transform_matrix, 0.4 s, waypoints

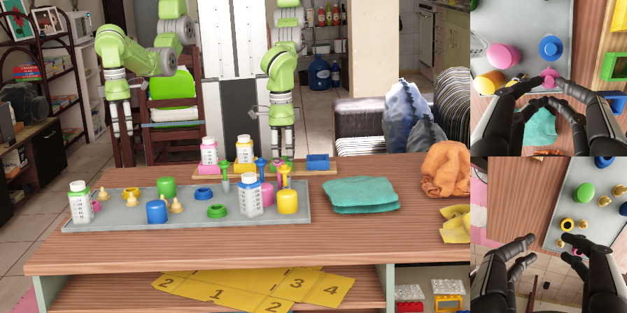R 483 -317 188, 0 0 -100, 96 27 0, 40, tips 19 -28 146, 18 28 146, -18 28 146, -18 -29 146. L 572 136 105, 0 0 -100, -99 15 0, 19, tips 18 18 146, 18 -17 147, -18 -6 145, -18 6 145. Base. Camera 2099 88 594, -95 -5 -30, -3 100 -8
right matrix: -0.269 0.963 -0.002 0.483 0.963 0.269 0.001 -0.317 0.001 -0.002 -1.000 0.188; gripper: 0.040; thumb: 0.019 -0.028 0.146; index: 0.018 0.028 0.146; middle: -0.018 0.028 0.146; ring: -0.018 -0.029 0.146
left matrix: -0.147 -0.989 0.001 0.572 -0.989 0.147 0.002 0.136 -0.002 0.000 -1.000 0.105; gripper: 0.019; thumb: 0.018 0.018 0.146; index: 0.018 -0.017 0.147; middle: -0.018 -0.006 0.145; ring: -0.018 0.006 0.145
base: 0.000 0.000 0.000

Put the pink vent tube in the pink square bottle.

right thumb: 0.018 -0.028 0.146; middle: -0.018 0.029 0.146
left matrix: -0.156 -0.988 0.000 0.568 -0.988 0.156 0.002 0.131 -0.002 0.000 -1.000 0.157; gripper: 0.004; thumb: 0.018 0.008 0.143; index: 0.018 -0.003 0.142; middle: -0.018 0.005 0.140; ring: -0.018 -0.005 0.140
